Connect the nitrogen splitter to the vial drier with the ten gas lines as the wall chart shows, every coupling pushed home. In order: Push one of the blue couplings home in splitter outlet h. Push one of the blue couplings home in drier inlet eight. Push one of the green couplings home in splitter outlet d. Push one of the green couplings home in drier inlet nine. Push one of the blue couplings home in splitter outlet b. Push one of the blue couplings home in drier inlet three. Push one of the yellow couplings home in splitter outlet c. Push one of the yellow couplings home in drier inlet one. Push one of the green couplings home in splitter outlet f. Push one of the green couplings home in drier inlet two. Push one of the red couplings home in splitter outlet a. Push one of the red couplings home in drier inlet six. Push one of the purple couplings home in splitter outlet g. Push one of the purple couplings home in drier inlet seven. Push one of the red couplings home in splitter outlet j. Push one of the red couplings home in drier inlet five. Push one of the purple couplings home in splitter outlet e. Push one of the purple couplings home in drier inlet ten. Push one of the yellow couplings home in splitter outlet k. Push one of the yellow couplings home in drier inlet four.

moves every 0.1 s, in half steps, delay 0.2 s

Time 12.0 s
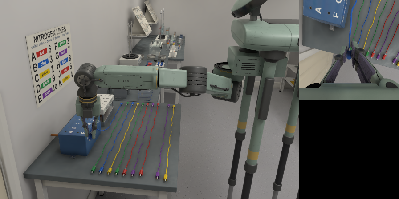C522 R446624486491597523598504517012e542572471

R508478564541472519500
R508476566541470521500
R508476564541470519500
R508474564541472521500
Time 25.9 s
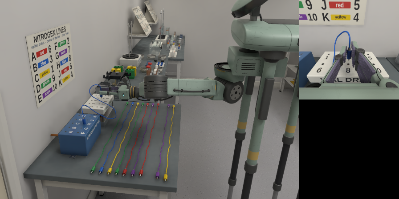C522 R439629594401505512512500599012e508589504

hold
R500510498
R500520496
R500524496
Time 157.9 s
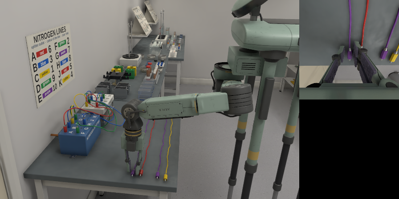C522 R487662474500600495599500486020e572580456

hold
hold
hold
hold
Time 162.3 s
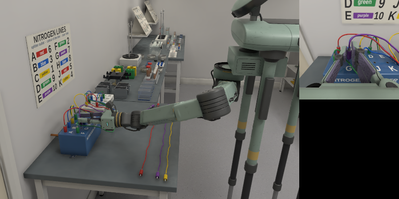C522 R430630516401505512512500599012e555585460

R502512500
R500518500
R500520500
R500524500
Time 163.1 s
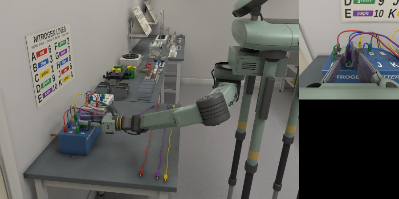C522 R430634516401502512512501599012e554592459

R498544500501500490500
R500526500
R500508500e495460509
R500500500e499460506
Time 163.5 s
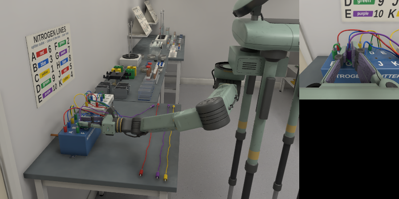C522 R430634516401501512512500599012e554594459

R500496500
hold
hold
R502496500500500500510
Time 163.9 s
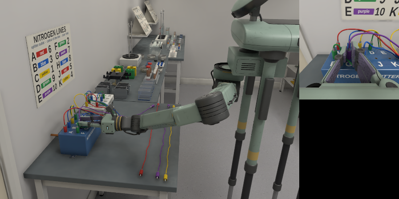C522 R430634516401505512512500599012e554589460

hold
hold
hold
hold
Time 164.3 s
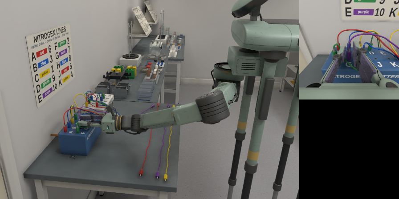C522 R430634516401505512512500599022e554589460

hold
R516498498
R536494498
R554484496
R566472496500498498500
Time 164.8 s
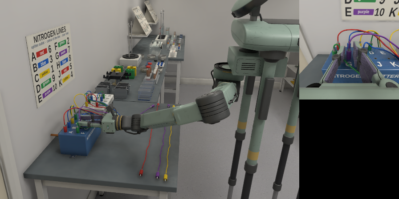C522 R432633516401505512512500599022e557588459

R571462508501494494500
R572458526503488490500e537446504
R565466551506478481500e503466510
R555478570507470475500e459488515
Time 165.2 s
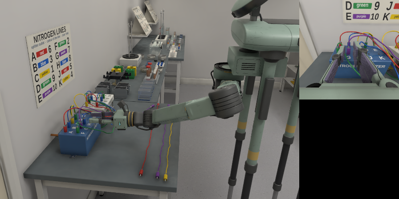C522 R447627517401508509509499600022e567577458

R549488591508464469500e405506530
R548496599510462465500e366494558
R548498601510460463500e347478587
R549496605510458463500e342478612
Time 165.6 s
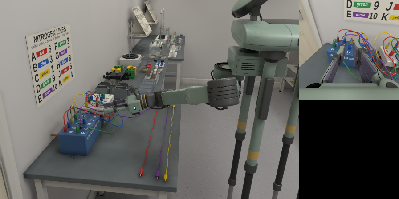C522 R458622532404527489486494599022e551576464

R549496603510460463500e358482628
R549496603510462465500e383478631
R551498605512464464500e405478632
R554504610516468464500e427476630
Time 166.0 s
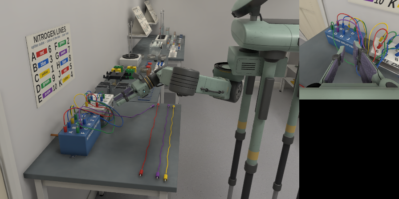C522 R469622553422552466458495590022e523571489

R554512612520474467500e443492614
R554518614524478469500e460488600
R555524618529480470500e467500591
R555524618531482472500e467520580
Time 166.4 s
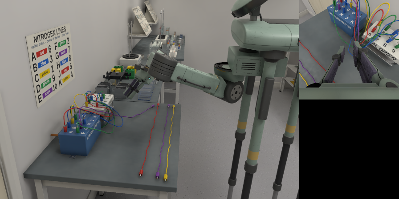C522 R480623576445573459439498579022e511568513

R555528622531484470500e465540577
R553526619531484470500e470542572
R555526618531484472500e480530567
R552526613531484472500e489514560
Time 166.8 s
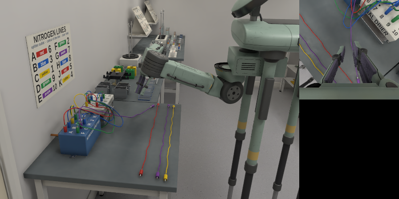C522 R492628601468590470428497569022e504573531

R546532601529486474500e489522546
R539540588529486476500e486544532
R528554563528488479500e485556508
R514562537524490483500e488554485
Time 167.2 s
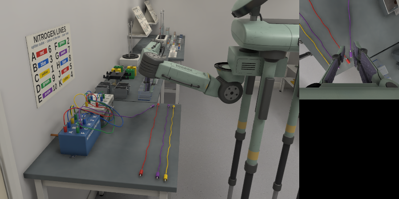C522 R503634623489599487420499560022e502579542

R506562515519492488500
R500552504515494492500
R498532500
R500512500
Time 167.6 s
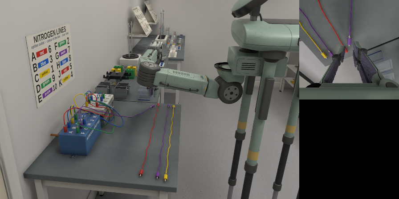C522 R507647630502600502416500554022e500590539

hold
hold
R488528483500504498500
R480554470500508498500
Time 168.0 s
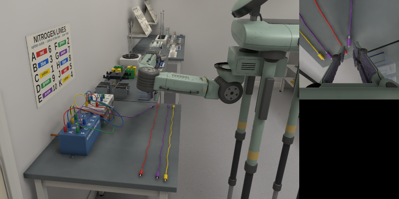C522 R507649631502600504415500553022e499591538

R485558478500506500500
R495544493e499518494
R500528500e500506496
R500514500
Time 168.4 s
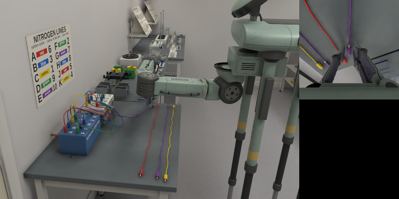C522 R504659626503600504417500556022e499597534

hold
R500504500500500500478
hold
hold
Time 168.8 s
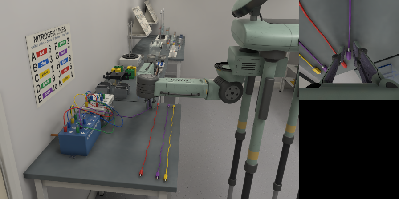C522 R504662627503600504418500557022e499597534

hold
hold
hold
hold
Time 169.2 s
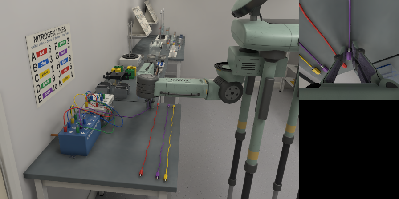C522 R504662627502600505418499557013e499597534

hold
hold
hold
R502482496498500500500
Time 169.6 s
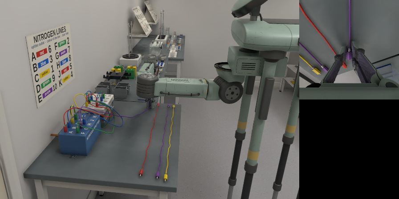C522 R504662627502600505418499557012e499597534

R499460494494500503500
R491434489487500508500
R481420480481502512500e507434523
R468412466474504519500e512418519
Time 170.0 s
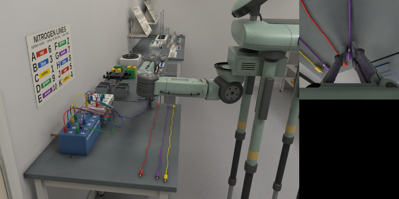C522 R503656626501600502418500557012e499593535

R450412454471510526500e518416514
R435418443469516530500e521424504
R421426433468522532500e523430493
R415430428466524534500
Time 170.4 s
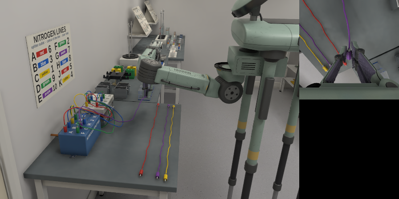C522 R495638618485598484421498561012e503576537

R413432428466526534500
R413432428466526534500
R415434432468526534500
R422444439472526534500e517478460
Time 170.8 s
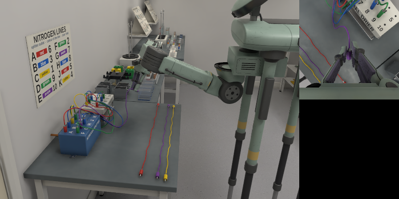C522 R477623603458584467434496575012e508564532

R427454446474528535500e515490454
R432470458480530537500e508510447
R440482469484534538500e501532439
R447496478487536540500e500540436
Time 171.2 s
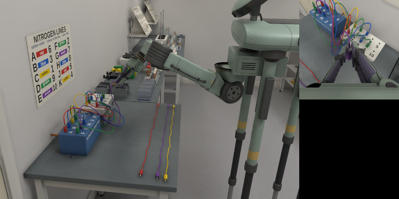C522 R460611591432563464451498587012e511561522

R450502484489538540500e504542433
R452504486490538537500e506554429
R456502487492536537500e509562426
R458508487492534535500e516550432
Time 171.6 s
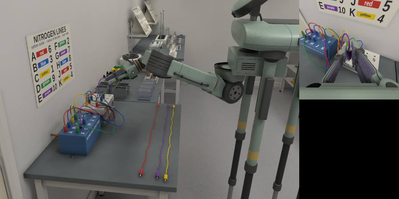C522 R449610586410538480477496597012e511571508

R463516490494532533500
R471532491495528527500
R481550494496524521500
R492564499497516512500
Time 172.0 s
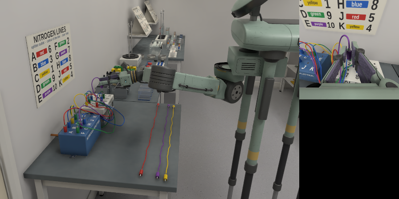C522 R440613584401514501501498600012e514579496

R498568500499510506500
R500558502
R500542500
R500522500
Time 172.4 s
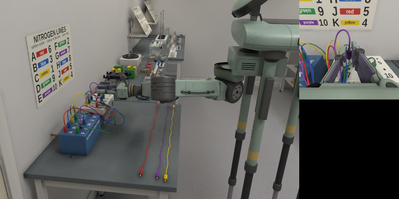C522 R438626583401505512512500599012e514589494

R498508498
hold
hold
R498506496
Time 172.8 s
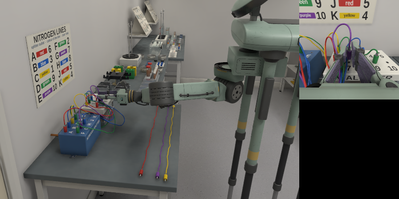C522 R438630583401506512512500599012e513591494

R495510493
R497508488
R500504486
R512502486
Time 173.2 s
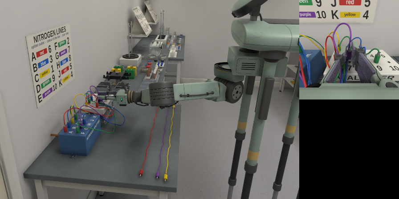C522 R438631582401505512512500599012e514591493

R523500489
R520500485
R514500482
R505500489
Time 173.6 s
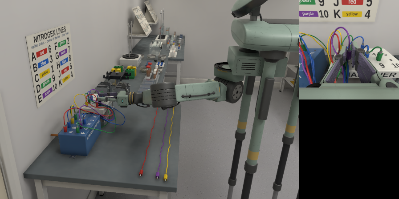C522 R441631580401506512512500599012e516591490

R498500504
R492500517
R489500524e483500526
R487500524
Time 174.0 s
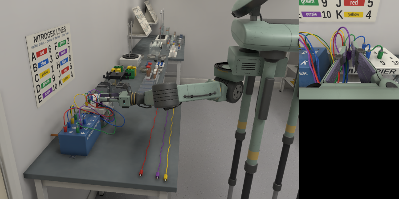C522 R441631579401506512512500599012e515591490

R485500522
R490500513
hold
hold
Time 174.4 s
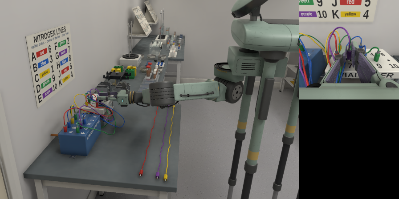C522 R438631583401506512512500599012e513591495

R500508498
R500518500
R500526500
R500534500
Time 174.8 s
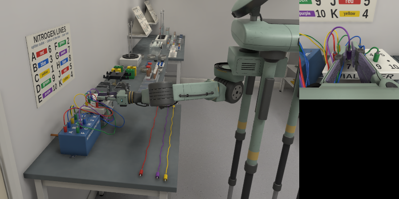C522 R438632583401505512512500599012e513592495

R500546500
R500556500
R498556500
R498550500
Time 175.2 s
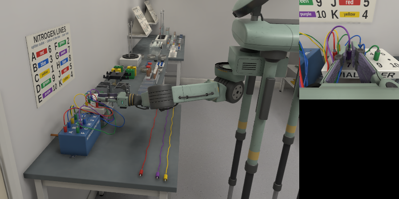C522 R439634583401500512512500599012e512596495

R498526500
R498508500
R500500500
R500496500
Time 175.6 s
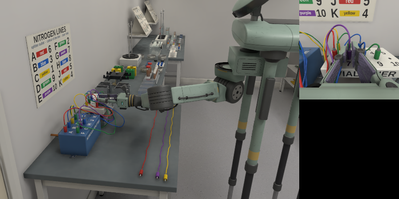C522 R438634583401503512512500599012e512595495

R500496500500500498500
hold
hold
R502496500500500500510
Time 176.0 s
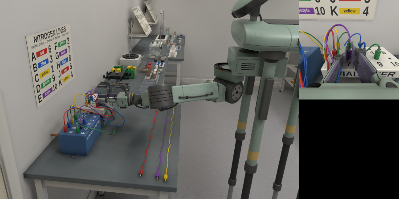C522 R438634583401505512512500599012e512594495

hold
hold
hold
hold
hold
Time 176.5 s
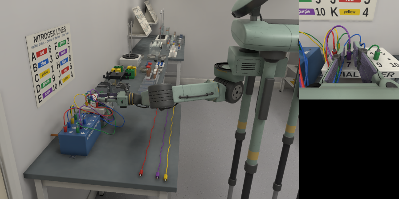C522 R438634583401505512512500599022e513593494

R516500498
R536496496
R554482494e510482487
R565470490500502500500e518470480
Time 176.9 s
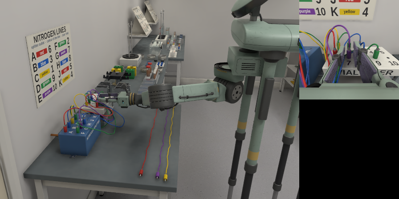C522 R442633583401506512512500599022e513593493

R570462481498508498500
R565460470495514495500
R553468455491524489500
R539480443488534485500e635434397
